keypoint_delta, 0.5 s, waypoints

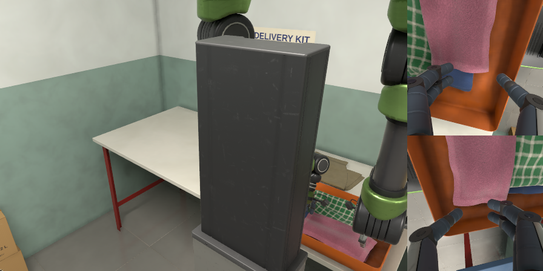R 553 810 837, 11 99 13, 65 -17 74, 40, tips 0 -29 145, 12 28 147, -12 28 147. L 377 827 974, 11 98 13, -65 17 -74, 70, tips 0 44 145, 12 -43 147, -12 -43 146. Base. Camera 1704, -1 43 90, 100 2 0

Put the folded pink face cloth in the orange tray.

R500500500497501497503499503t500500500i500500500m500501500 L503463530516505517519483520t500500500i500500500m500500500 B500500500
